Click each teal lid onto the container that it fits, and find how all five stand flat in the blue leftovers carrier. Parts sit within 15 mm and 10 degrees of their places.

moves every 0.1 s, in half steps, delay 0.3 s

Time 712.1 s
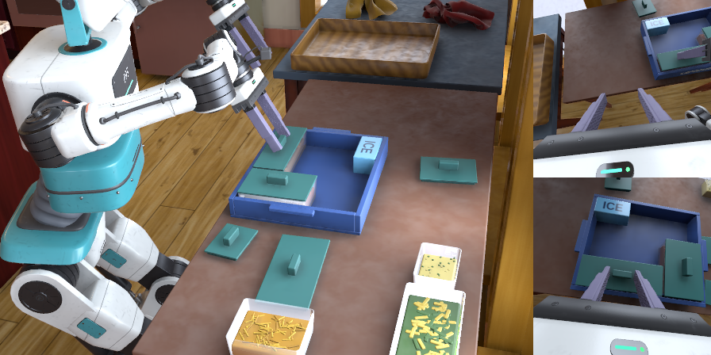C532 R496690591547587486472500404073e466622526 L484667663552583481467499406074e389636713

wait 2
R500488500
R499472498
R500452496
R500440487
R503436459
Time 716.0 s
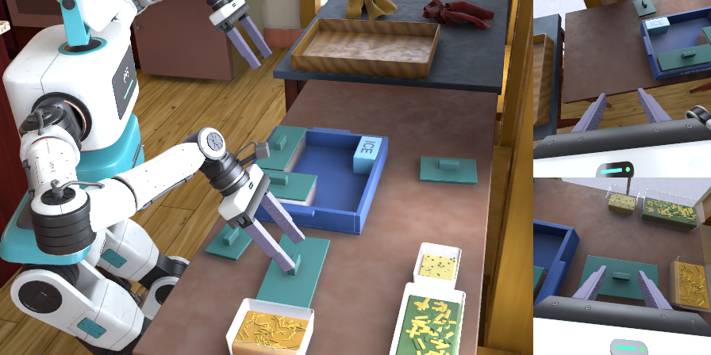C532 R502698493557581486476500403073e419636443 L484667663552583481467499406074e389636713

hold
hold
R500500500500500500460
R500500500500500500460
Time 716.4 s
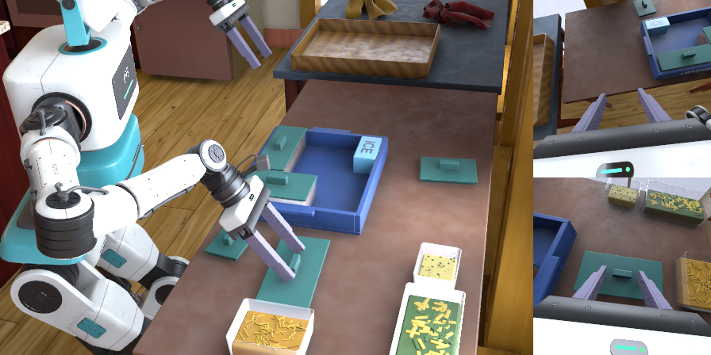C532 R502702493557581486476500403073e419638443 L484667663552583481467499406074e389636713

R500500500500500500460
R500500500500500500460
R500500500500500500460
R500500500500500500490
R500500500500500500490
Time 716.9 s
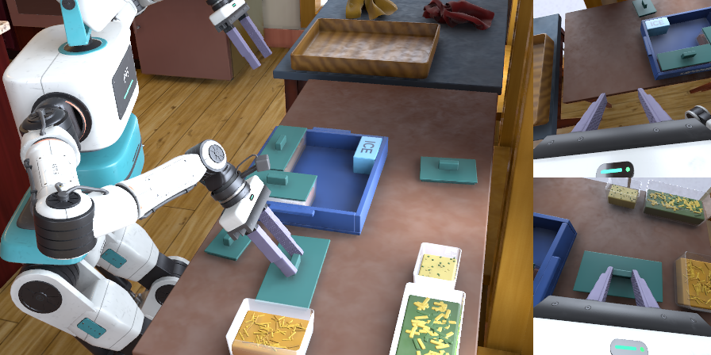C532 R502702493557581486476500403043e419638443 L484667663552583481467499406074e389636714

R500500500500500500490
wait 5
R500488500
R500474500
R505454496
R509440491
R528434479500502500500
R545438464e507478506
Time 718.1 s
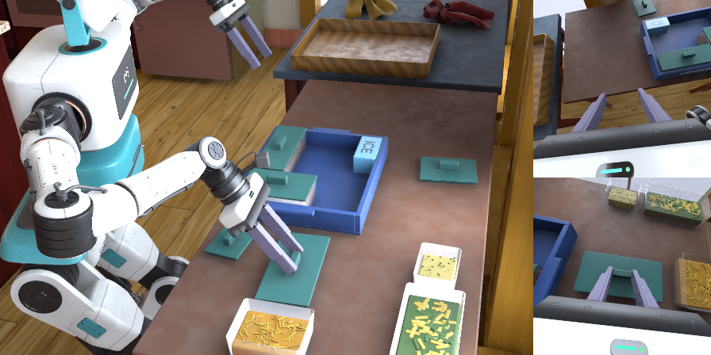C532 R502698493557581486476500403043e418636443 L484667663552583481467499406074e389636714

R561460450500502500500
R572480441499502498500
R579492437499504498500
R579494437
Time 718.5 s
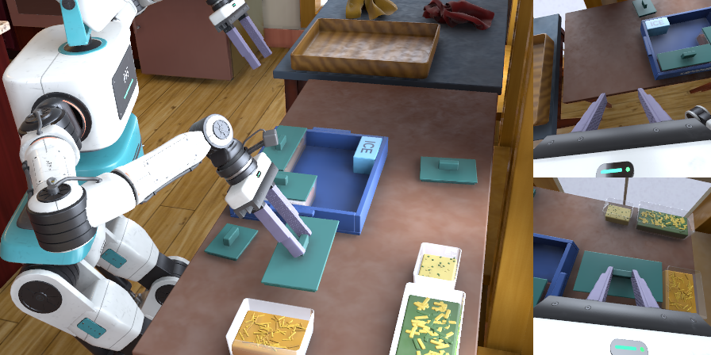C532 R509685487557581486475500403043e419633443 L484667663552583481467499406074e389636713

R576496436499504498500
R576496436
R577496438499502498500e539490522
R576498441499502498500
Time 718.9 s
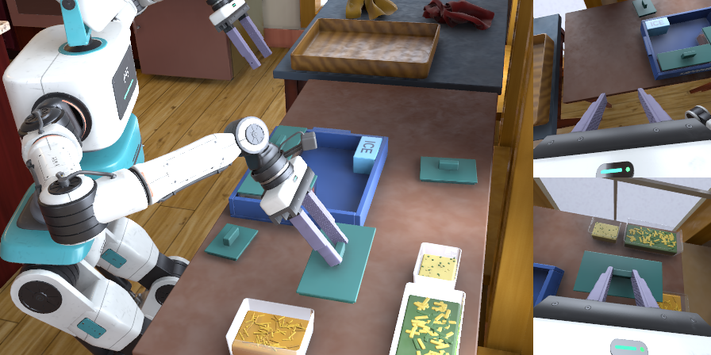C532 R526683474556581484473500404043e425632446 L484667663552583481467499406074e389636713

R568496447
R554498455499502498500
R535506471
R519514485
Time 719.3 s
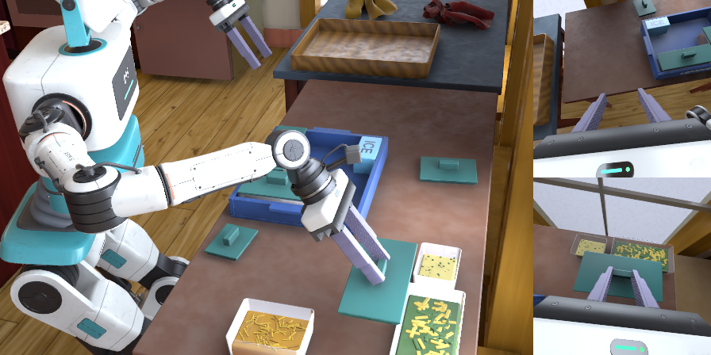C532 R543682461556581484471501404043e434631451 L484667663552583481467500406074e389636713

R508510494
hold
hold
R504500489
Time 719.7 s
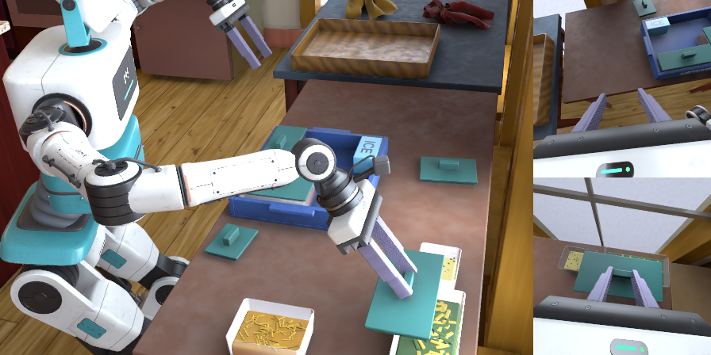C532 R549684455556581483470500404043e437632454 L484667663552583481467499406074e389636714

R511502475
R519504460
R526508451
R526516455
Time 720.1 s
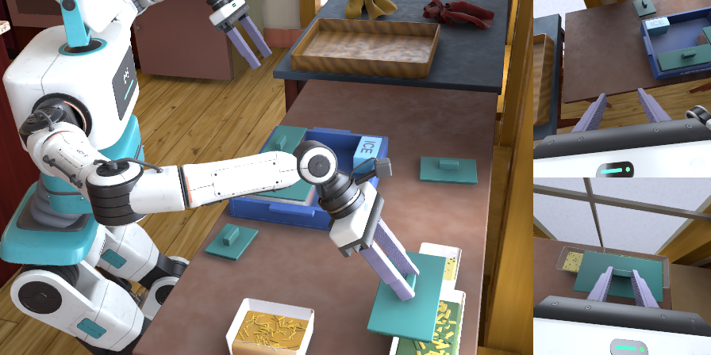C532 R550684454556581483470500404043e438632454 L484667663552583481467499406074e389636714

R519526465
R511526480
R501526493
R498524501
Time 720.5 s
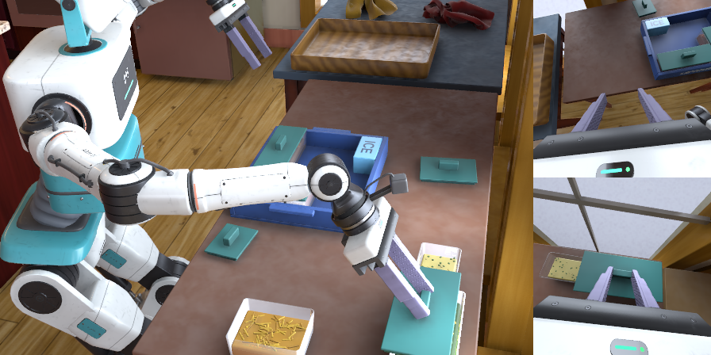C532 R555687444556581483471501404043e443634458 L484667663552583481467499406074e389636714

R498526501
R498530501
R498542501
R496550502501500502500
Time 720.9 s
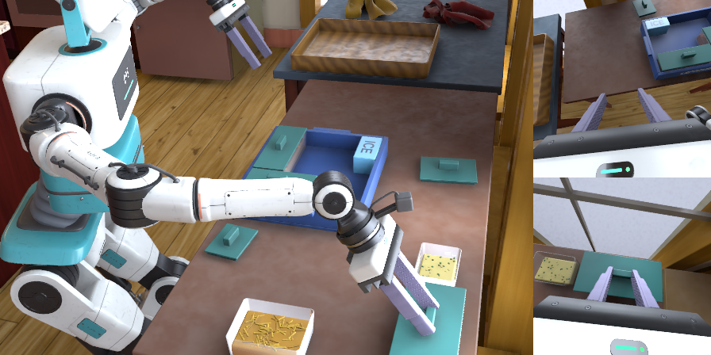C532 R556691442557581483470500404043e443636458 L484667663552583481467499406074e389636713

R496558500
R496558500
hold
hold
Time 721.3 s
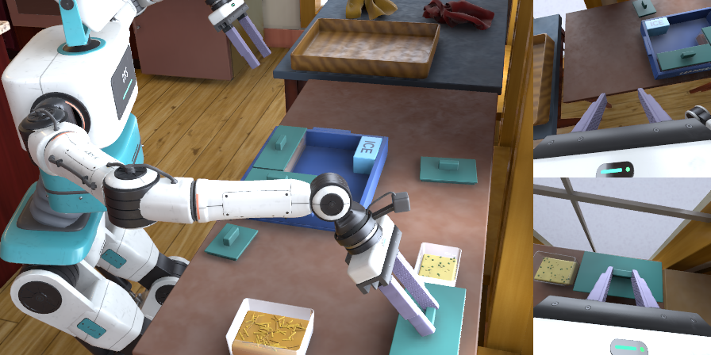C532 R556692443558579482470500405044e442637457 L484667663553583481467499406074e389636713

R496544500
R496530500
R496510502
R496486502
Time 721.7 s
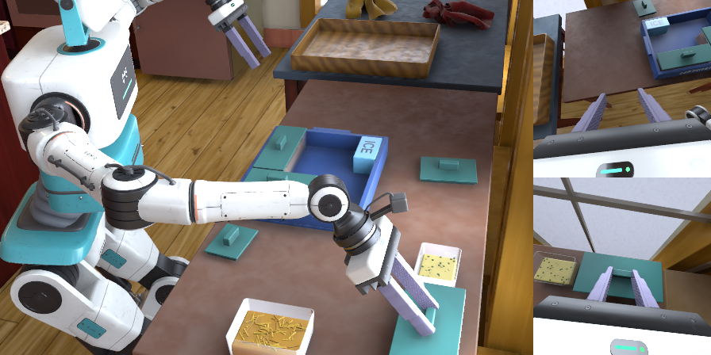C532 R556692443559579482470500405043e442637457 L483667663553583481467499406074e389636713

R495452504
R496418511
R494406531
R489414553
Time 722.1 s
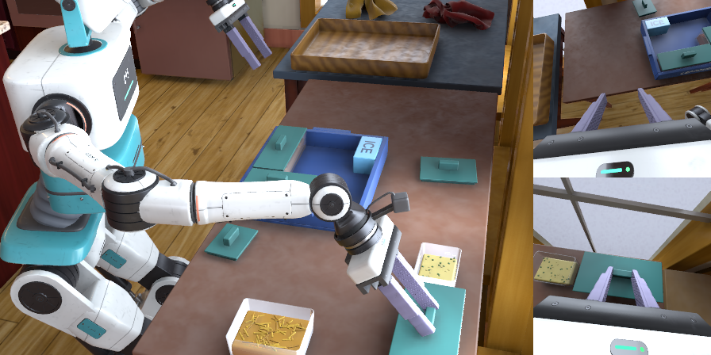C532 R555690443556581483471500404043e443635458 L484667663552583481467500406074e389637714

R482442581499500498500e486468493
R477472599e486476493
R476492606
R476498606
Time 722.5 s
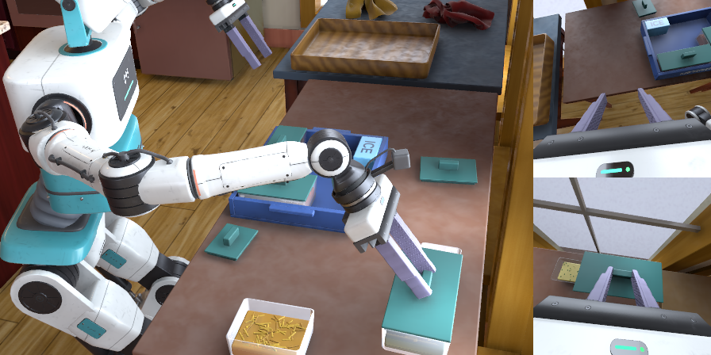C532 R554672451556581482470500405043e441628457 L484667663552583481467499406074e389636714

R475500608501498497500
R475498608
R475498608
R475498608e527482530
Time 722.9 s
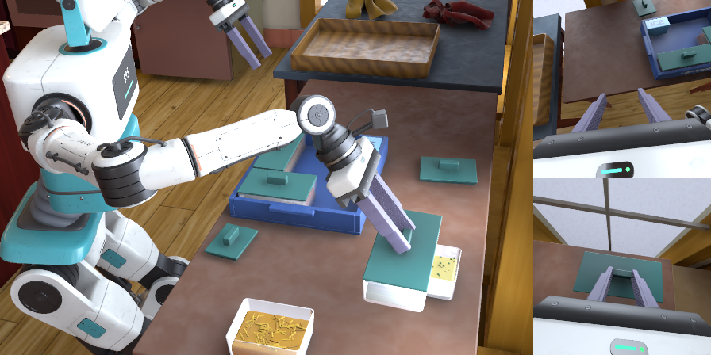C532 R548670474556581482470500405043e441625458 L484667663552583481467499406074e389636714

R475498608
R475498608499498498500
R475500608
R477498608
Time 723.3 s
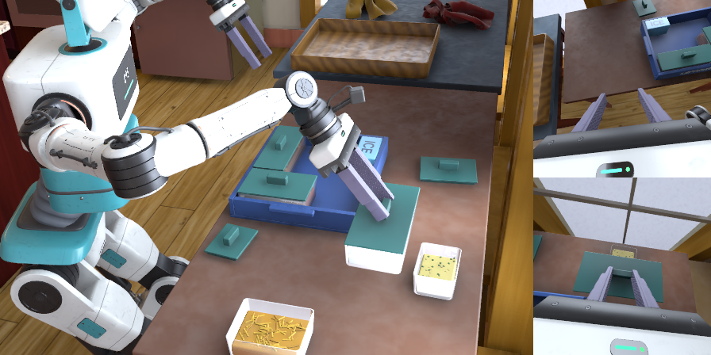C532 R542670498557580482471500404043e446622464 L484667663552583481467499406074e389636713

R475498608e535480557
R475498608499500498500
R474498607
R475498604
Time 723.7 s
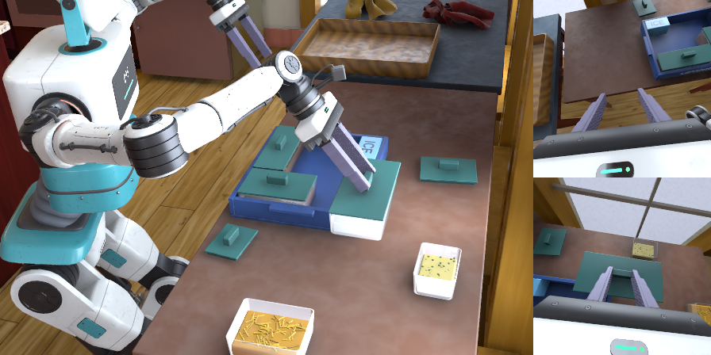C532 R537670521558580482471500404043e454619475 L484667663552583481467500406074e389636713

R479500593502498499500
R483502578
R488512552
R494518525
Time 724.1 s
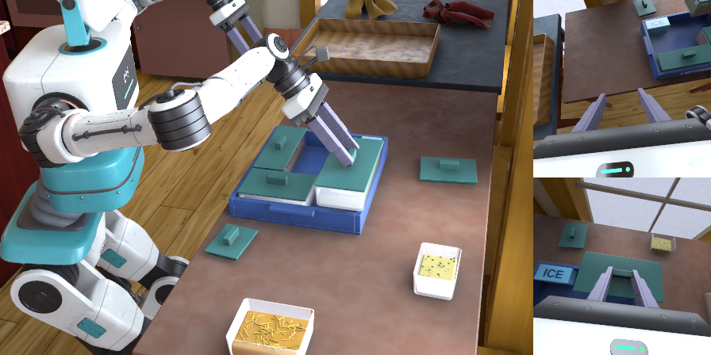C532 R531670544559579482471500404043e461617490 L484667663552583481467500406074e389636713

R497514508
hold
hold
hold
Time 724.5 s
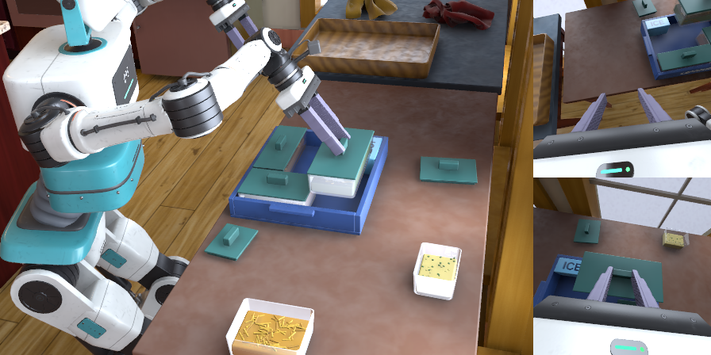C532 R529674553559579483472500404043e463618495 L484667663552583481467499406074e389636713

hold
R501504497
R501512497
R500518500
R498520501499500498500
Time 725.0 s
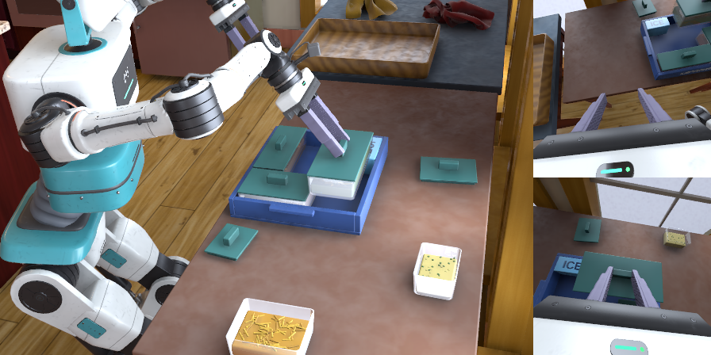C532 R529674554559579483472500404043e463619495 L484667663552583481467499406074e389636713

R498528501
R500536500
R500542500e504512505
R498544501
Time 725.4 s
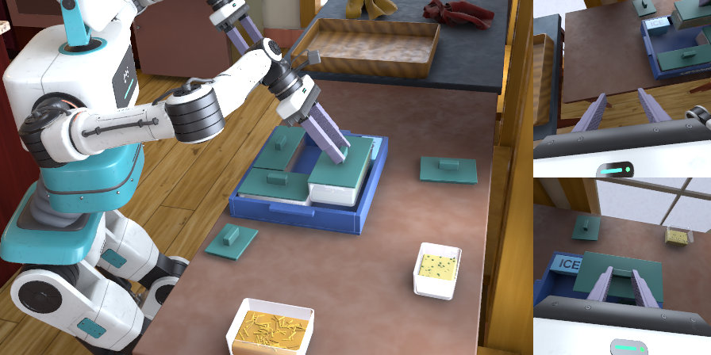C532 R529679554559579483472500404043e463621495 L484667663552583481467499406074e389636713

R498532501
R498522501
R500510500
hold
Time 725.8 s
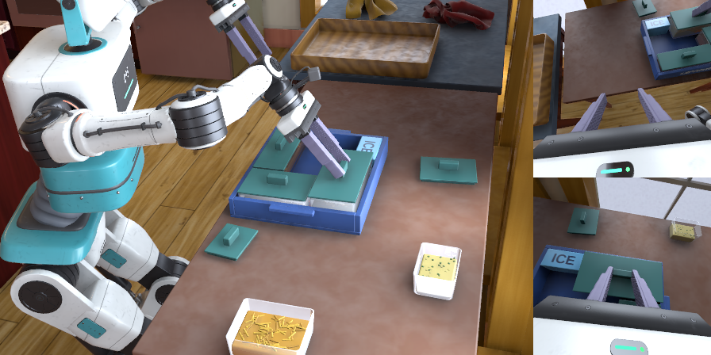C532 R529689553559579483472500404043e464624495 L484667663552583481467499406074e389636713

hold
R500502500500500500530
hold
hold
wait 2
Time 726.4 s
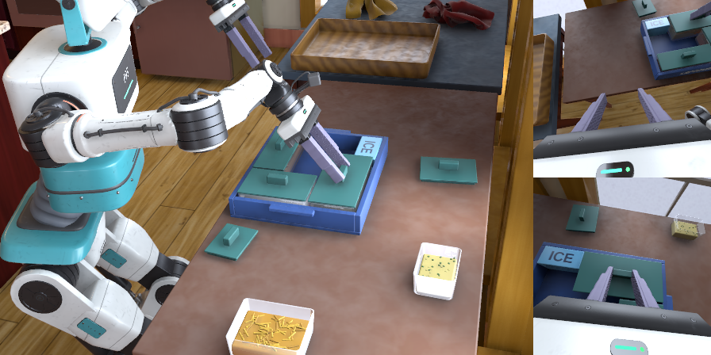C532 R529690554559579483472500404043e464625495 L484667663552583481467499406074e389636713

hold
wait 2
R500486500500500500472
R499468498
R496446495
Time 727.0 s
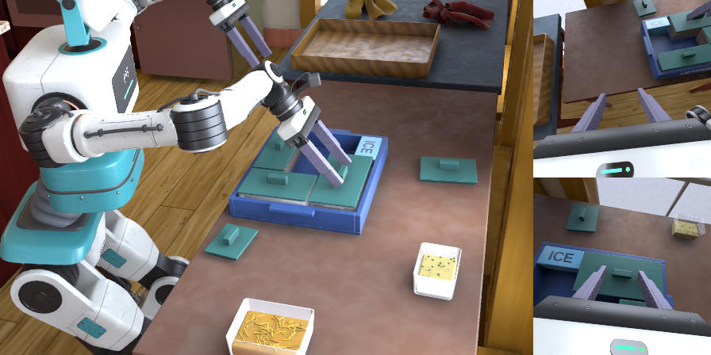C532 R529690554559579483472500404073e464625495 L484667663552583481467499406074e389636713

R488432492
R469434481499488503500
R451448470498474505500
R447472465496468506500
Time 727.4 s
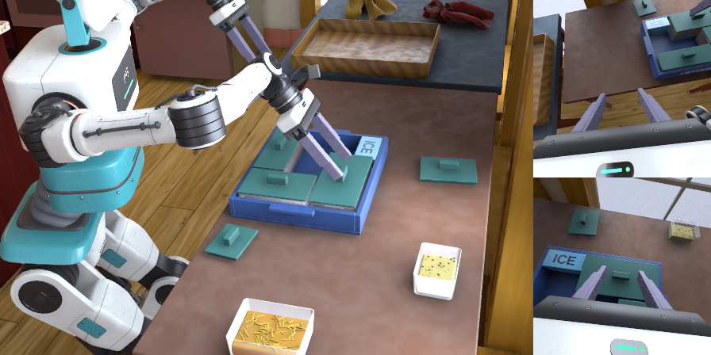C532 R529681553559579483472500404056e463620494 L484667663552583481467499406074e389636713

R448490469496464506500
R450500472497462508500
R449502471497462508500
R449502471497462508500
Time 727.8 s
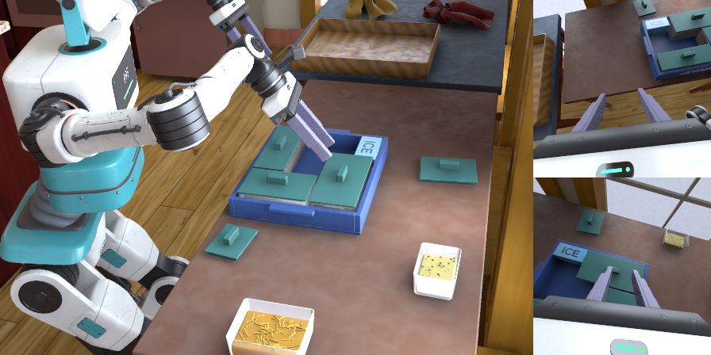C532 R519672547559580493491498400045e455618478 L484667663552583481467499406074e389636713

R450502472497462508500e447508438
R449502471497464508500
R449502471496464506500
R447502471496462506500
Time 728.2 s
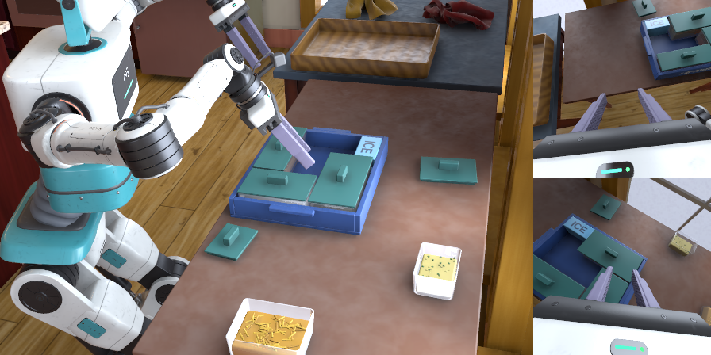C532 R508672540555583508520496402045e444620463 L484667663552583481467499406074e389636714

R446502470497462508500
R446502470497462508500
R446502470497462508500
R446502470497462508500
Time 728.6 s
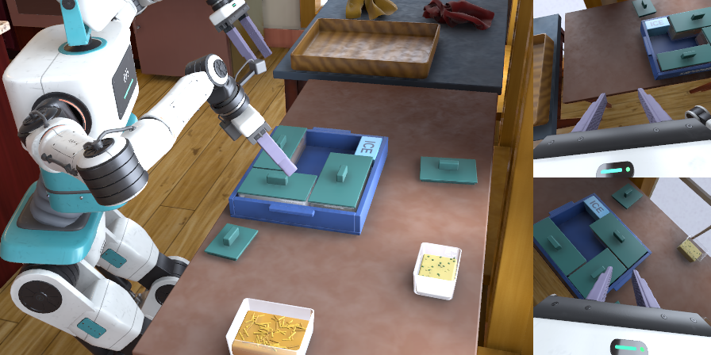C532 R496673534547586520547495412045e432625451 L484667663552583481467499406074e389636713

R446504470495462509500
R448510469496462506500
R448516469496462506500
R448526469497462508500
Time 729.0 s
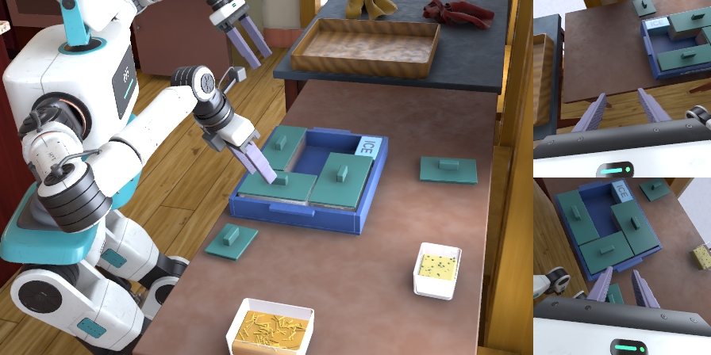C532 R484673527535588530570497429045e420629444 L484667663552583481467499406074e389636713

R453540473497464508500
R467560480496474506500
R482570489497486503500
R493560494498494501500
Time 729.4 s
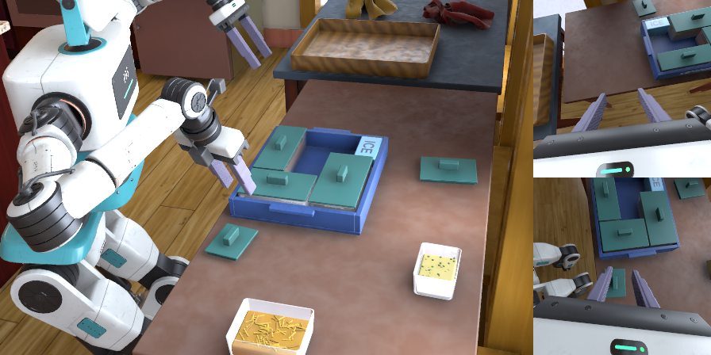C532 R473677520521591537587499451045e410634440 L484667663552583481467499406074e389636713

R497540499
R500520500
hold
hold
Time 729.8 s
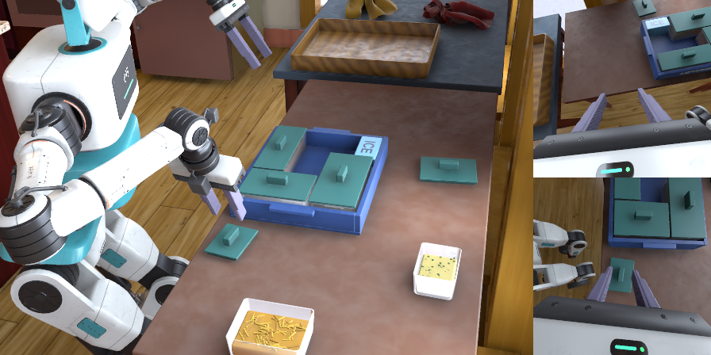C532 R470690518516591537592500460045e407637439 L484667663552583481467499406074e389636713

hold
R500510500
R500522500
R500536500
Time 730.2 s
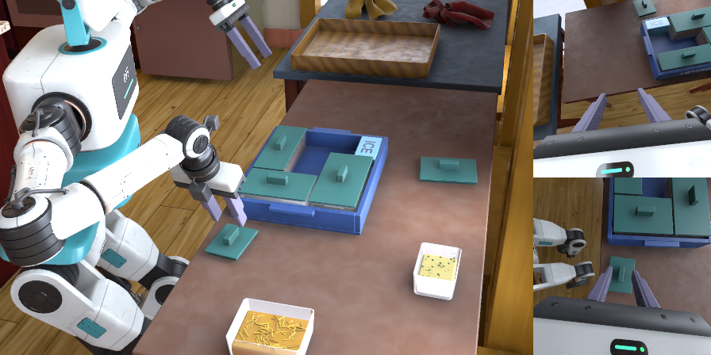C532 R470692518516592537592500460045e407637439 L484667663552583481467499406074e389636713

R500542500
R498538501
R498526501
R500514500
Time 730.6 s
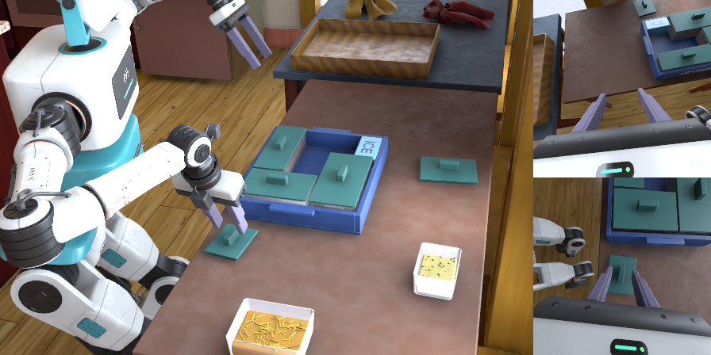C532 R470699518516592537592500460045e406638439 L484667663552583481467499406074e389636713

hold
hold
hold
R500498500500500500460
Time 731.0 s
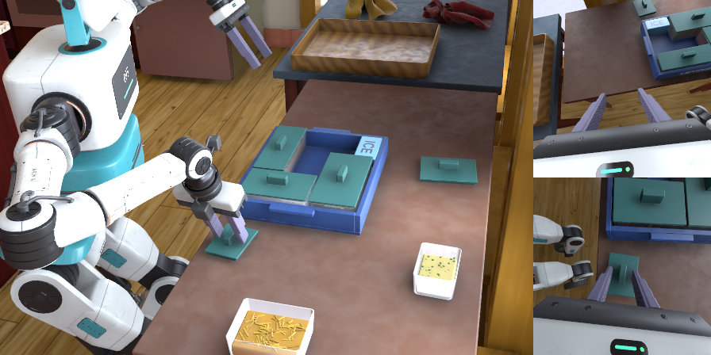C532 R469703518516592537592500460045e406639439 L484667663552583481467499406074e389636713

R500498500500500500460
R500500500500500500460
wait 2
R500500500500500500476
hold
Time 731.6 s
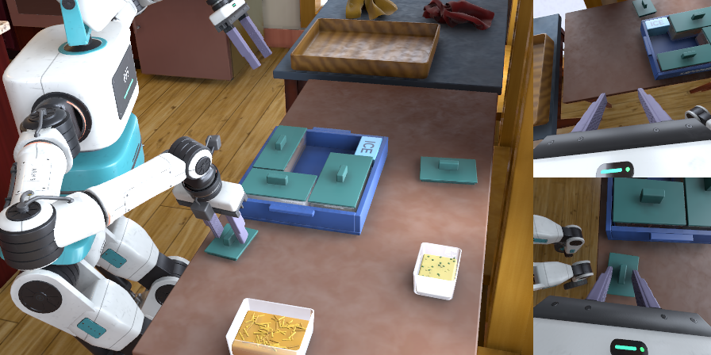C532 R470702518516592537592500460035e406639439 L484667663552583481467499406074e389636713

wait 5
R500490500
R500478500
R500462500
R500448500
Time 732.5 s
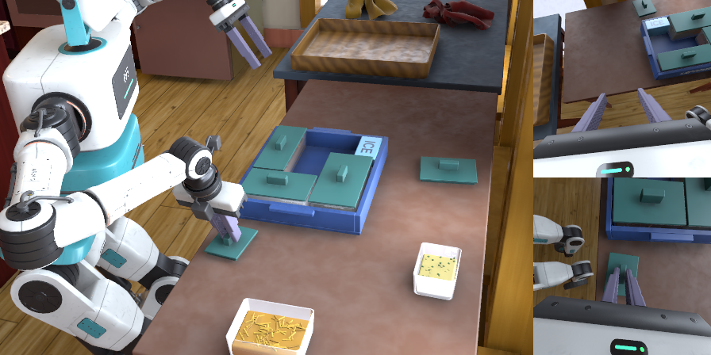C532 R469702518516592537592500460014e406639439 L484667663552583481467499406074e389636713

R500434500
R500426500
R500430500e508482503
R500442500e508482503
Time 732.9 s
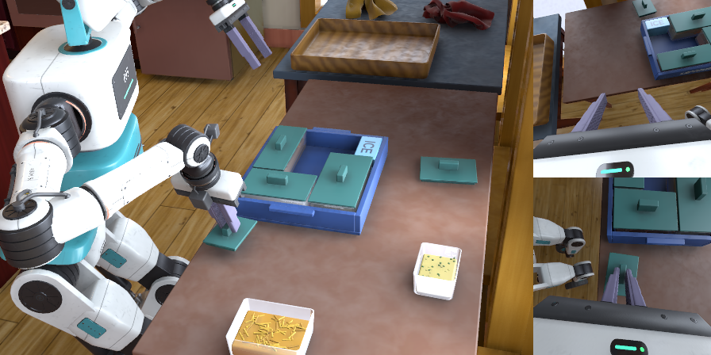C532 R469693518516592537592500460014e407637439 L484667663552583481467499406074e389636713

R500458500e505486502
R501472502
R503486501
R500496500
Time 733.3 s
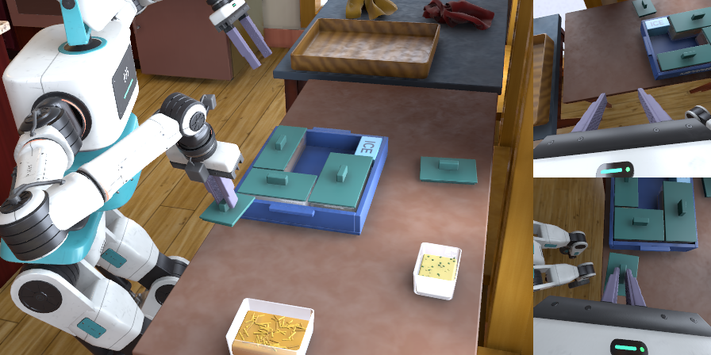C532 R469679518516591537592500460014e408634440 L484667663552583481467499406074e389636713

hold
hold
B501500500
B508500500
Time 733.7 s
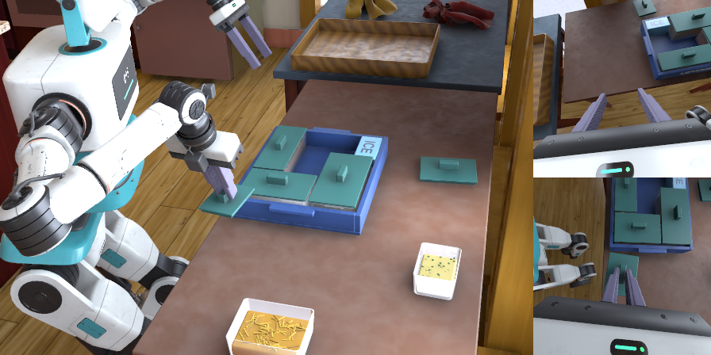C532 R470676518516592537592500460014e409633440 L484667663552583481467499406074e389636713

B521500500
B536500500
B549500499
B556500499
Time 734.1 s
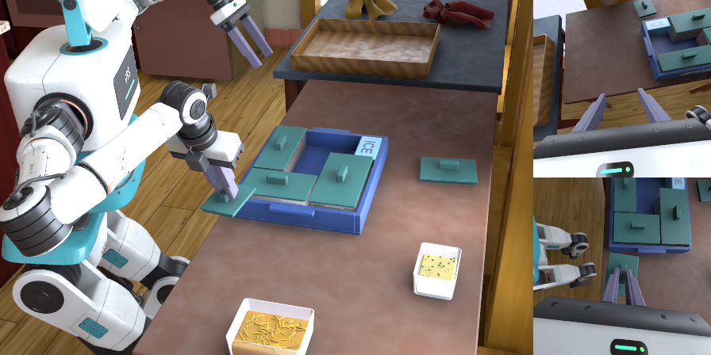C532 R473676518517591537592499460014e413633440 L487666663553583481467500406074e393636714

B558500499
B555500500
B548500500
B537500500
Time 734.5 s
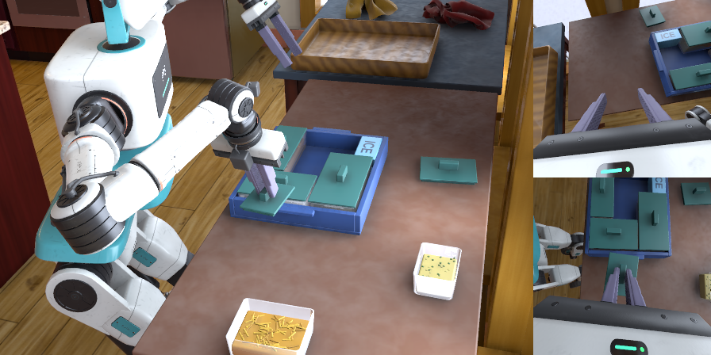C532 R496676518516592537591500460014e435633440 L511667663552583481467499406074e416636714

B523500499
B509500500
hold
hold
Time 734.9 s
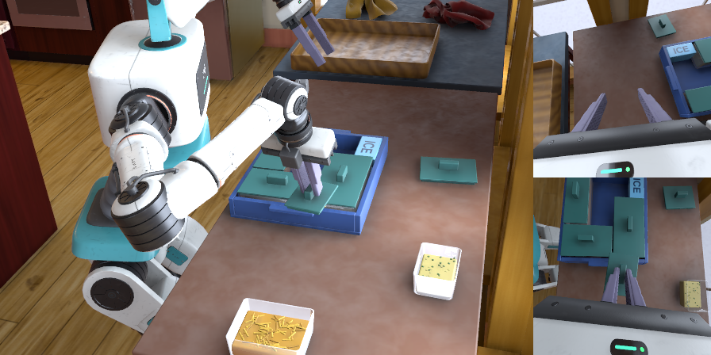C532 R514676519516592537591500460014e452633441 L529667663552583481467499406074e434636714

hold
hold
hold
R502500499
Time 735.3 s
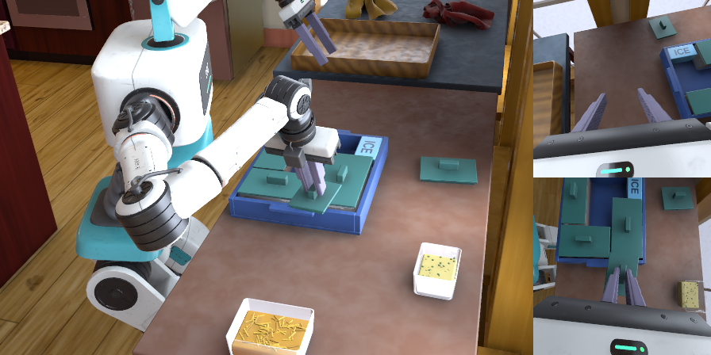C532 R513676519516592537591500460014e452633441 L528667663552583481467499406074e433636714

R510502493
R521504488
R535506480500498500500
R550508470
R564510462500496500500
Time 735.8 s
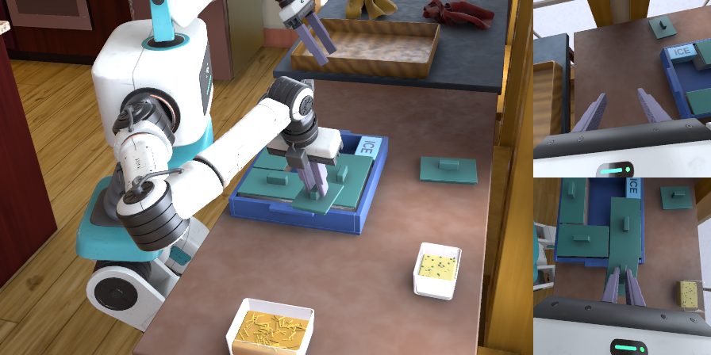C532 R516677517516591537592500460014e453633441 L528667663552583481467499406074e433636714

R577510456499494498500
R581512452499494498500
R583512451499496498500
R583512451499496498500
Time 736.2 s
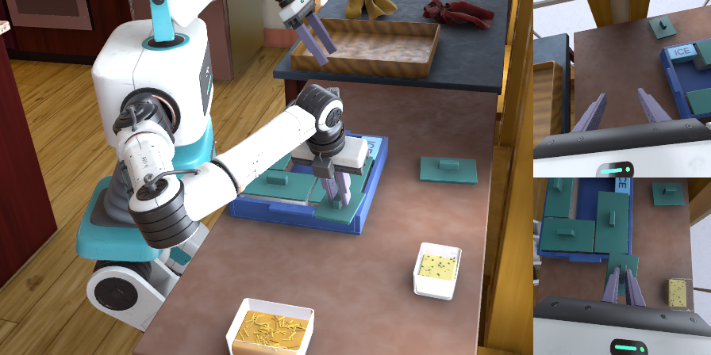C532 R529679510515591538593501463014e459633442 L528667663552583481467499406074e433636714

R580512454499496498500e548490522
R569510459497496499500
R557508465
R536512479
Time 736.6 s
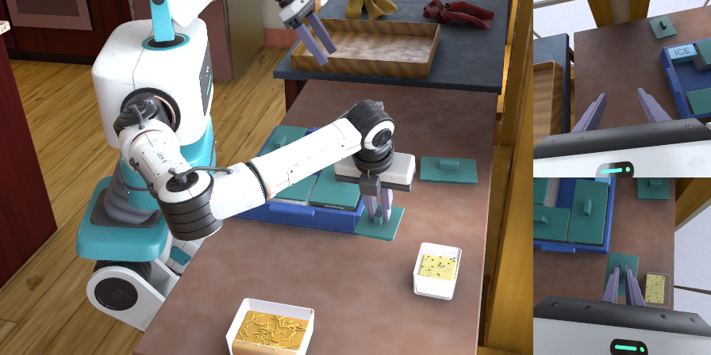C532 R547682499513591539594501467014e469632447 L528667663552583481467500406074e433636714

R521516488
hold
hold
R500500500
